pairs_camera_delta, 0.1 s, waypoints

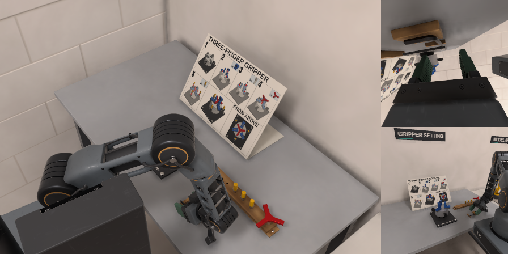R -8 243 1315, -51 -4 86, -78 44 -44, 60. Base. Camera 1162, -1 -70 -72

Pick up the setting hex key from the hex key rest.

position x=+2 y=+13 z=+14 rotation rx=+0.0 ry=+0.2 rz=-0.1 grip=-40 | base forward=+0 left=+0 turn_left=+0.0
